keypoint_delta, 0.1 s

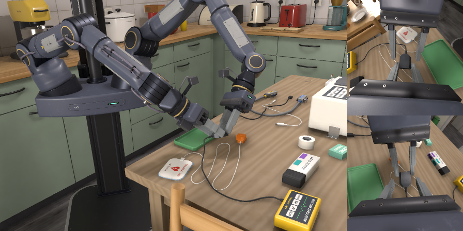R 102 403 835, 74 67 10, 41 -33 -85, 58. L 135 402 851, -47 72 -51, -40 34 85, 32. Camera 474, -2 38 92, 100 5 0

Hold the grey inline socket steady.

R500500500516487466483514534 L500500500513489473487511527
